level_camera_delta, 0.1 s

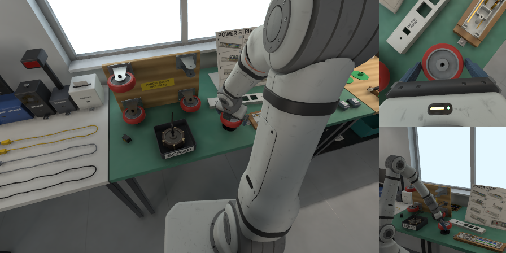R 186 571 510, 24 91 34, 83 0 -56, 110. Camera 633, 0 78 62, 100 0 0

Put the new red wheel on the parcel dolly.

R500503501500500500500
